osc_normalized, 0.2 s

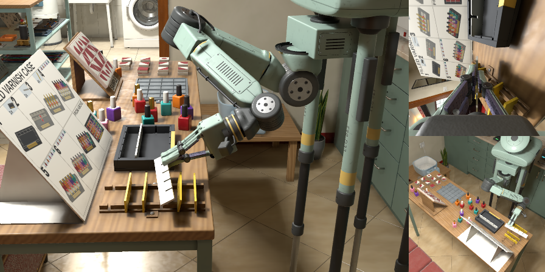R 637 272 61, 90 -7 -43, -42 4 -91, 3. Base. Camera 790 1277 562, -21 -89 -40, -97 22 1

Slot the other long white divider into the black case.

[-0.001, -0.001, 0.040, 0.000, 0.000, 0.000, 1.00, 0.000, 0.000, 0.000]
